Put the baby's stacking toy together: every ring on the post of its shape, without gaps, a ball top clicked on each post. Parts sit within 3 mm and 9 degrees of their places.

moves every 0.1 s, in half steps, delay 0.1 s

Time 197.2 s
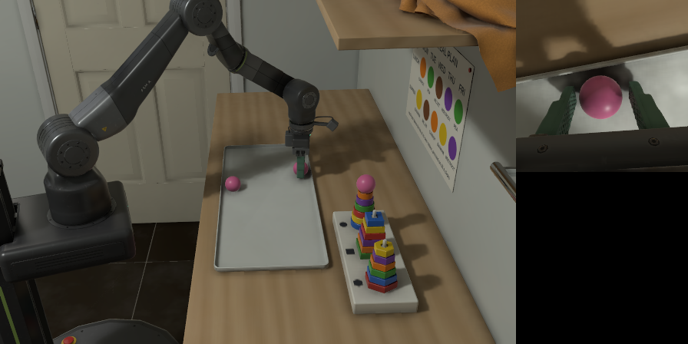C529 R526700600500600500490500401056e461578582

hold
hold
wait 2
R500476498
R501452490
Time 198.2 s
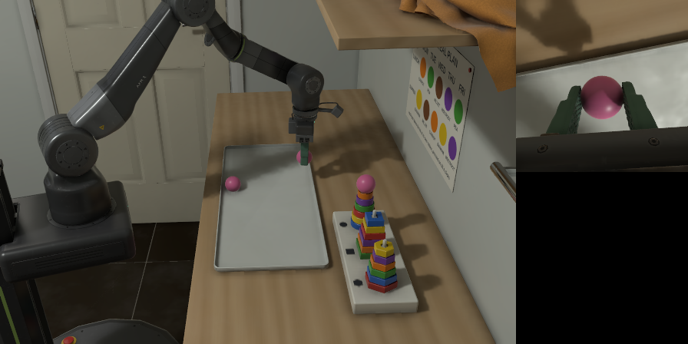C529 R529685592500600500489500401042e458571576

R526438414500504500500
R526442410
R528446408498504500500
R528450406
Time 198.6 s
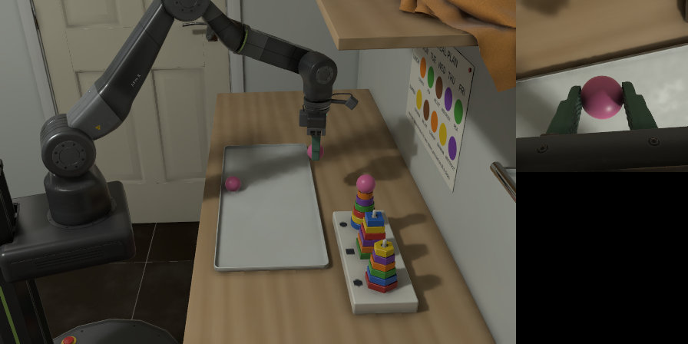C529 R535672573500600500487500401042e457565564

R528452406500504500500
R529454404
R529460402500504500500
R529464402
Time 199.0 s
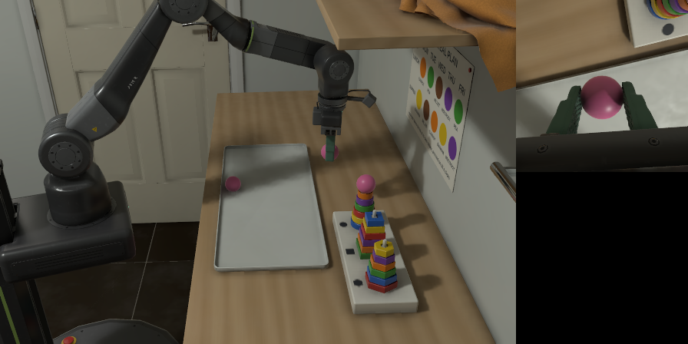C529 R541663555500600501484501401042e458563554

R529468402498504500500
R529470400
R529476398
R531482398500504500500
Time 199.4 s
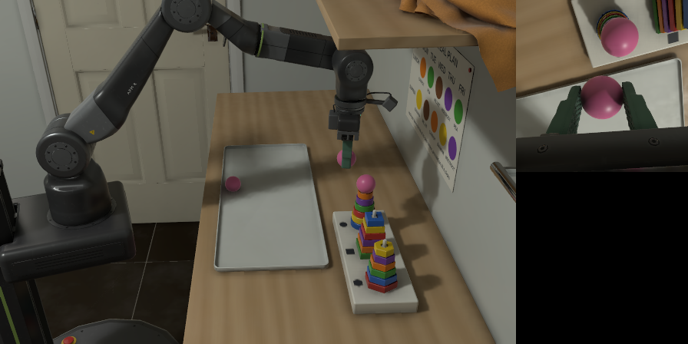C529 R548656531500600500482500402042e461565544

R531492398
R529502398498504498500
R526518410
R523530426500502500500
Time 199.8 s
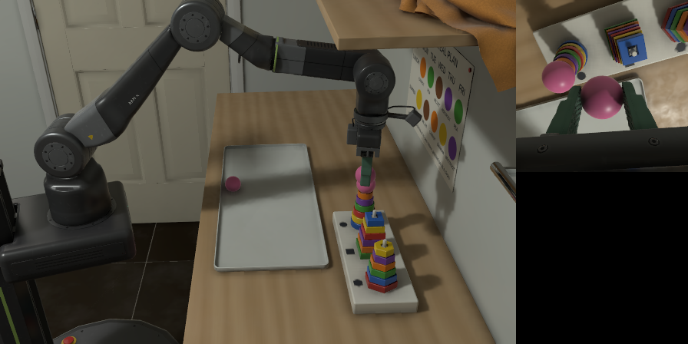C529 R555655509500600500479500402042e467572533

R514532451500502500500
R506524472
R501510490
hold
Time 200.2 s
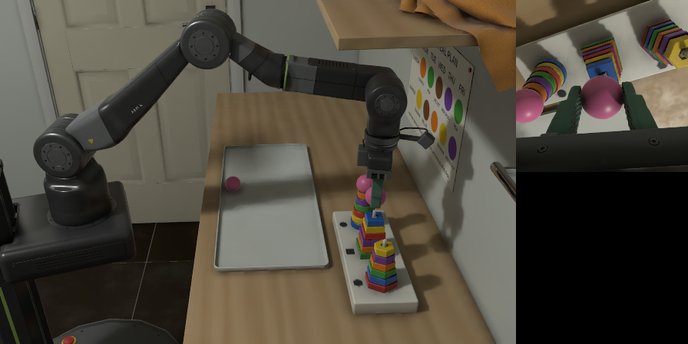C529 R558662499500600500478500402042e472579527

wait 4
R496498504
hold
R498496504
hold
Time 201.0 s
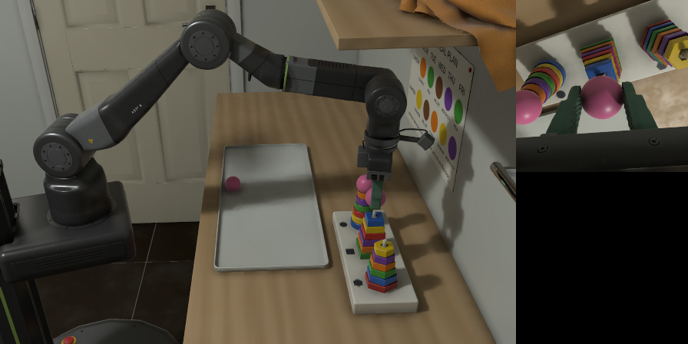C529 R558662499500600500478500402042e473579527

hold
R496500502
R496504502
R498506502
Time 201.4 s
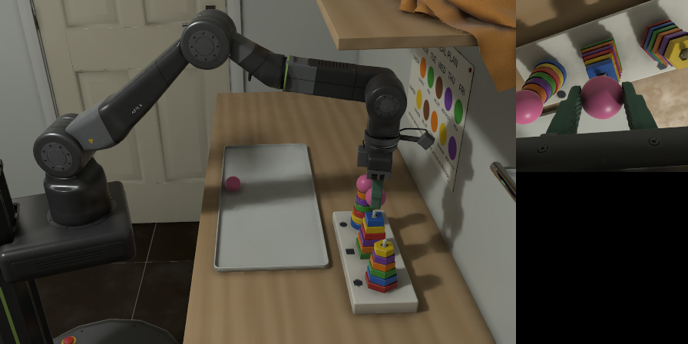C529 R558662499500600500478500402042e473579527

R498508500
R498510500
R498510502
R498508502
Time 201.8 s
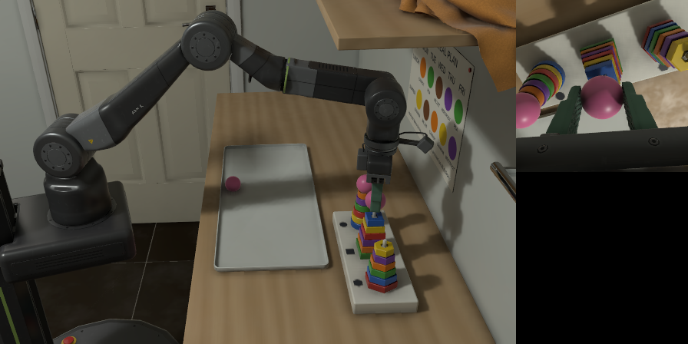C529 R558664499500600500478500402042e473580527

R498508502
R498510502
R498510502
R498510502
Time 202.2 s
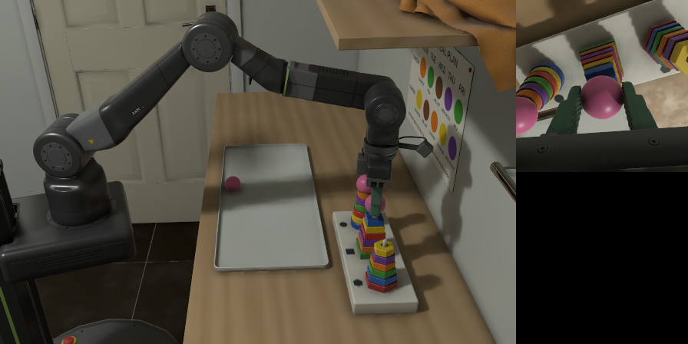C529 R558666499500600500478500402042e474580527

R498510502
R498510502
R498508502
R498510502
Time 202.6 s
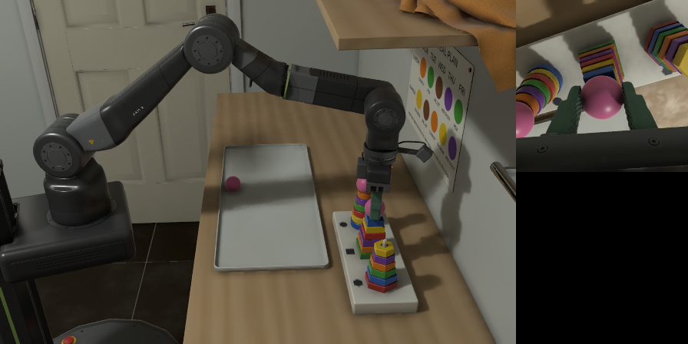C529 R558669499500600500478500402042e474581527

R498514502
R498520502
hold
R498520502
